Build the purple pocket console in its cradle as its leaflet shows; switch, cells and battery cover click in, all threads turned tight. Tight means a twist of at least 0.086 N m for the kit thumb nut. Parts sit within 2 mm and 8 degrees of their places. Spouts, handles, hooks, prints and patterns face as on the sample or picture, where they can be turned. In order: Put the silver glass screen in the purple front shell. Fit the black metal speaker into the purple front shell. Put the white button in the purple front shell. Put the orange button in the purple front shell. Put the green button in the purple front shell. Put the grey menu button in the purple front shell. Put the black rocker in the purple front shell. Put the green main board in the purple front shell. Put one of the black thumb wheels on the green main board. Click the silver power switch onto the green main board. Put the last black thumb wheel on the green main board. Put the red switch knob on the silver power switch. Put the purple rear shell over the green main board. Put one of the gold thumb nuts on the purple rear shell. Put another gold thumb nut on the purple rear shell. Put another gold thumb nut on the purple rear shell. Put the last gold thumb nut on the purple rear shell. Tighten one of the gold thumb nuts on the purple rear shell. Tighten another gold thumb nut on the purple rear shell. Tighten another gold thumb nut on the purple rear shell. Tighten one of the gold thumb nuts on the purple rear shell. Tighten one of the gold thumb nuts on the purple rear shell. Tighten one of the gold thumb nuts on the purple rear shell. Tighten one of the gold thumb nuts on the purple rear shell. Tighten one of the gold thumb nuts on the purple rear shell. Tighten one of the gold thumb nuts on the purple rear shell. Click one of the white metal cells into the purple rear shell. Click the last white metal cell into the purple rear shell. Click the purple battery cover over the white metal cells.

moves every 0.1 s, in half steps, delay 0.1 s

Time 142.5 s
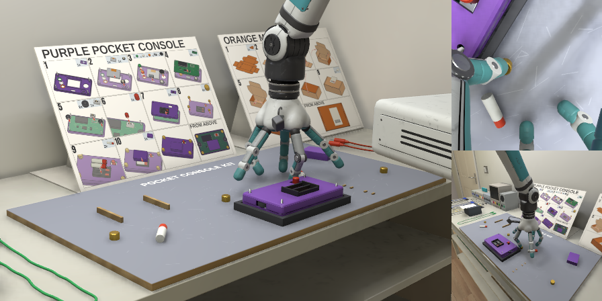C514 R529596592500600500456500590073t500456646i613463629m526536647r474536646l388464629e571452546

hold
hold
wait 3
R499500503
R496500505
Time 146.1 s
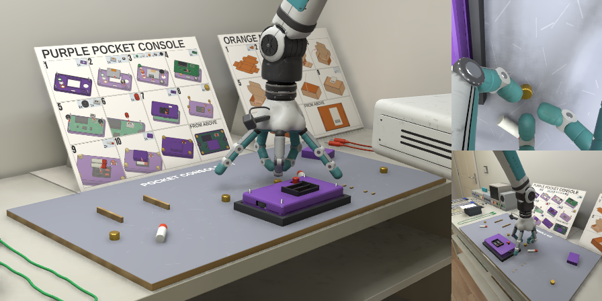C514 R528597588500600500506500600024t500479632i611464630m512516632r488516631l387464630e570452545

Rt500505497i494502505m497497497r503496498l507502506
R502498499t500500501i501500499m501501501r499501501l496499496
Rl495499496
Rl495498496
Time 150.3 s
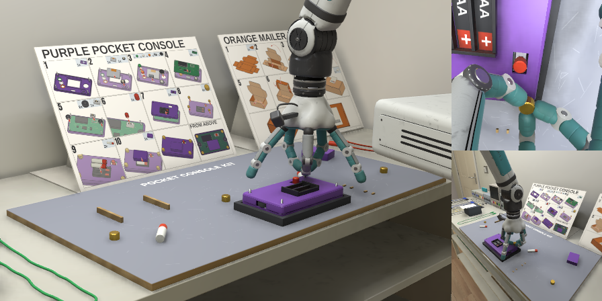C514 R539593575500600500507500600012t500486633i600468639m508511633r492512633l400467639e577443537

R502504499
R502500499
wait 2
Rt500501499m499499499r500499499
Rt500501500m500499500r500499500
Rt500499500m500501500r500501500
Rm501501500r500501500
Rt500498500m501502500r499501500
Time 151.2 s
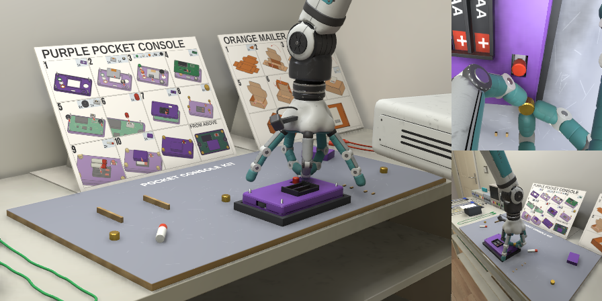C514 R539594575500600500507500600014t500485633i600468639m509512633r491513633l400467639e577444538

Rr499501500
Rt500496500m502503500r497503500
Rr498503500
Ri506498496r499502500l494498496
Ri509497494l491497493
R503496501i510497492l490497492
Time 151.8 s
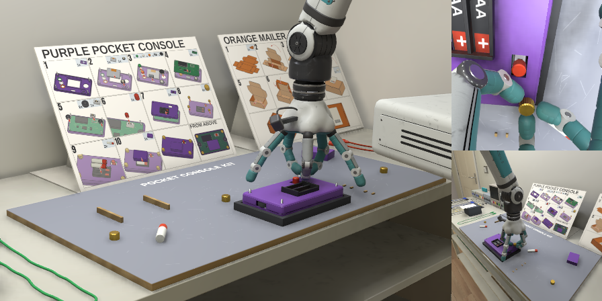C514 R539594575500600500507500600021t500482633i601467639m511515633r489516633l399467639e577444538

R503492501i507497494l493498494
R502486499i505498496l495499496
R503480498
R503480498
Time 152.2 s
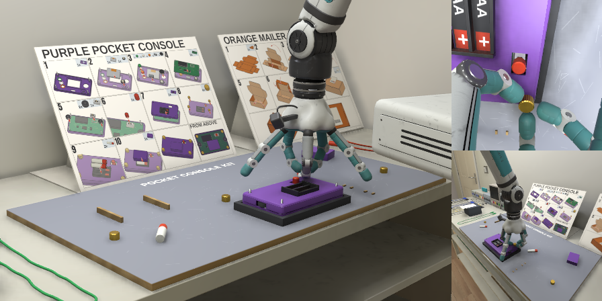C514 R539593575500600500507500600022t500481632i611464630m511515633r489516633l389464631e577443537

R502484499
R502488499i501500499
hold
Ri502499498l500500499
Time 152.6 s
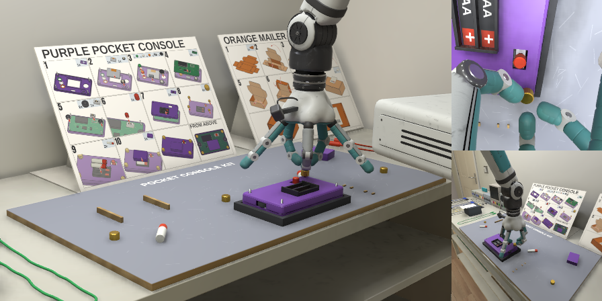C514 R539589575500600500507500600022t500481632i611464631m511515633r489516633l387464630e579442535

hold
hold
R493494497500504500500t500498500i501500499m501501500r499501500l499499499
R481490493500512500500
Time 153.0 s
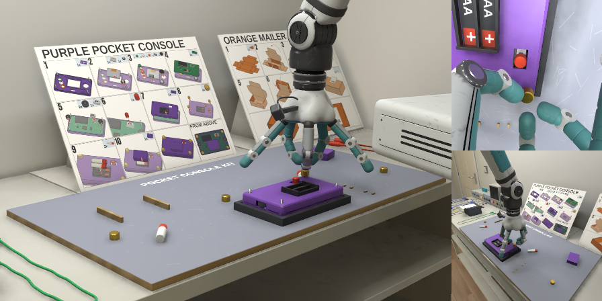C514 R539589575500600500507500600022t500481632i612463630m511515633r489516633l388464630e579441535

R453492482500530500500l500500501
R424496470500548500500l500500501
R403500462500562500500i502499498
R394504458500570500500
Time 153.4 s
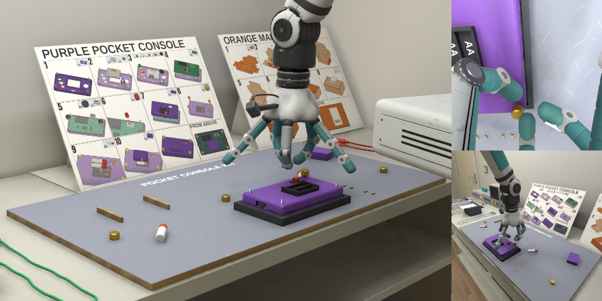C514 R532588572500600500523500597024t500480633i611464631m512516633r488517633l387463629e575443533

R397522460501570502500l499500499
R409540465501564502500i501500499
R438540477499546503500
R468528487499524503500
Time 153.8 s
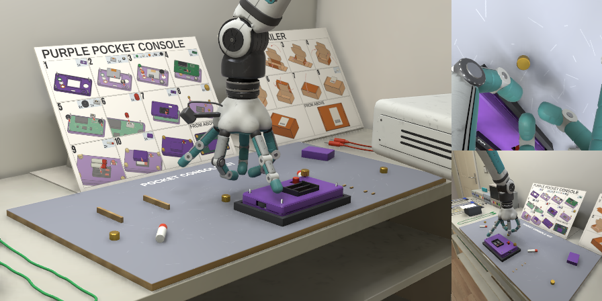C514 R507593563501600500571499570025t500479632i613463629m512516633r488517633l389464630e561450531

R492512495499510503500
hold
hold
R502498499i502499498
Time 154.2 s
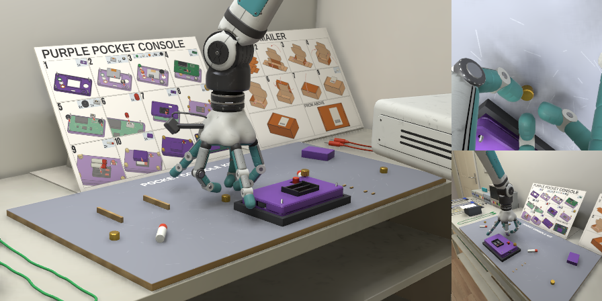C514 R502597561500600500579500562025t500479632i611464631m512516633r488517633l388464630e558454531

R502500499
R502510499
R502520499i501500499
R502522499
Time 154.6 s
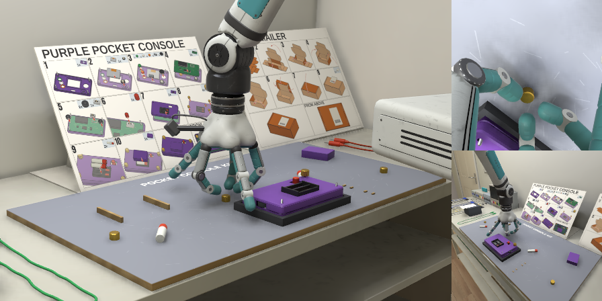C514 R502599561500600500579500562025t500479632i613463629m512516633r488517633l388464630e557454532

R503520501
R503512501
hold
Ri502499498
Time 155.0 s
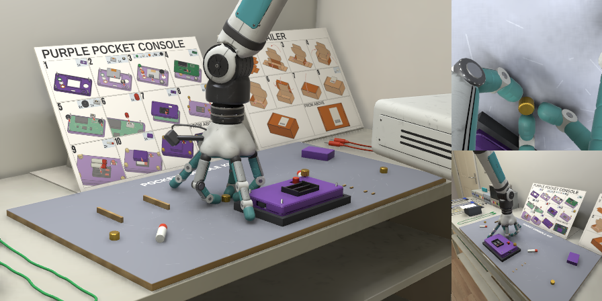C514 R502603561500600500579500562024t500479632i611464631m512516632r488517633l388464630e555457533

hold
Rt500501500m499499500r501499500l499499499
Rt500505500i501500499m497496500r503496500
hold
Rt500505500m497496500r503496500l499500499
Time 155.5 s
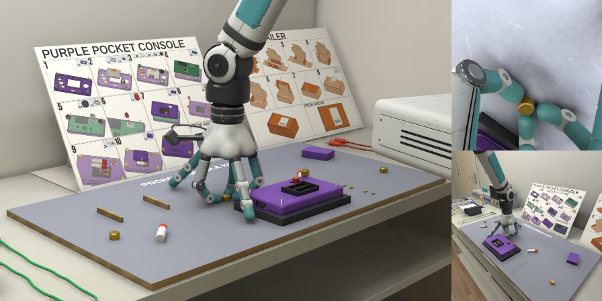C514 R502602561500600500579500562020t500482633i613463629m510514633r489515633l388463630e555457533

Rt500505500m497496500r503496500
Rt500505500m497496500r503496500
Rt500500499m500499500r500499500
R503500498t500502498i500500499m499498498r501498498l500500499
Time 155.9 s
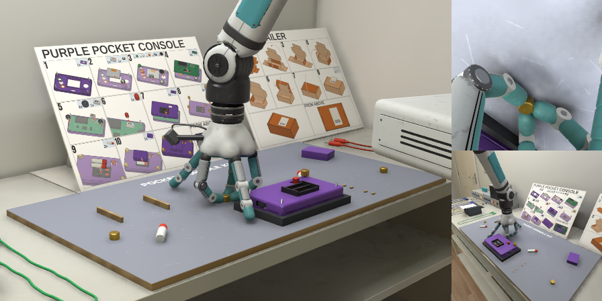C514 R502602561500600500579500562012t500486633i611464631m508511634r492512634l389464631e555457533

Ri498501502l502501502
Rt500503498i497501503m498498498r502498498l503501503
R502498499i497501502l502501502
R502494499
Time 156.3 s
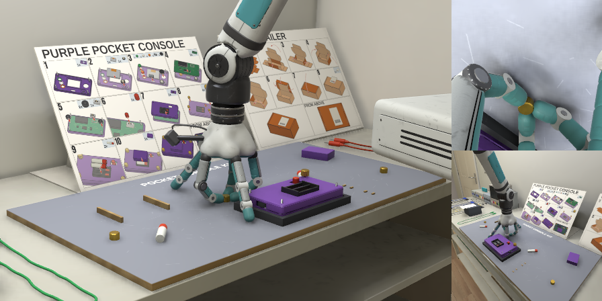C514 R502602561500600500579500562012t500486632i609465633m508511633r492512633l392465633e555457533

R502490499i497501502l503501502
R505476497i495502504
R507460493i494502504
R519454478l504501502
